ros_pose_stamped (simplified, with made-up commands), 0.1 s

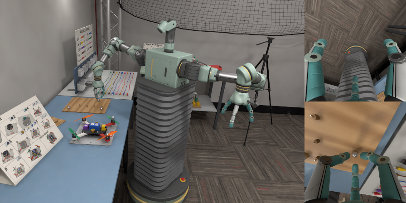R 194 -558 54, 0 0 -100, -89 -45 0, 31, tips 0 -23 146, 20 11 146, -20 12 147. L 204 578 304, 0 0 -100, 99 15 0, 142, tips 0 82 147, 71 -41 147, -71 -41 147. Base. Camera 1245 873 810, -71 -57 -41, -65 76 6
right_pose: {position: {x: 0.1944, y: -0.5575, z: 0.0539}, orientation: {x: -0.852, y: 0.523, z: 0.001, w: 0.001}}
right_gripper: {position: 0.0306}
right_thumb: {thumb_x: 0.0000, thumb_y: -0.0235, thumb_z: 0.1463}
right_index: {index_x: 0.0199, index_y: 0.0115, index_z: 0.1462}
right_middle: {middle_x: -0.0202, middle_y: 0.0120, middle_z: 0.1466}
left_pose: {position: {x: 0.2044, y: 0.5781, z: 0.3044}, orientation: {x: 0.651, y: 0.759, z: 0.001, w: 0.000}}
left_gripper: {position: 0.1421}
left_thumb: {thumb_x: 0.0000, thumb_y: 0.0820, thumb_z: 0.1466}
left_index: {index_x: 0.0711, index_y: -0.0410, index_z: 0.1465}
left_middle: {middle_x: -0.0711, middle_y: -0.0410, middle_z: 0.1465}
base: {forward: 0.0000, left: 0.0000, turn_left: 0.000}

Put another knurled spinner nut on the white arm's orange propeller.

right_pose: {position: {x: 0.1955, y: -0.5576, z: 0.0439}, orientation: {x: -0.883, y: 0.470, z: -0.002, w: -0.001}}
right_gripper: {position: 0.0310}
right_thumb: {thumb_x: 0.0000, thumb_y: -0.0239, thumb_z: 0.1463}
right_index: {index_x: 0.0200, index_y: 0.0116, index_z: 0.1461}
right_middle: {middle_x: -0.0202, middle_y: 0.0121, middle_z: 0.1466}
left_pose: {position: {x: 0.2045, y: 0.5780, z: 0.3044}, orientation: {x: 0.651, y: 0.759, z: 0.000, w: 0.000}}
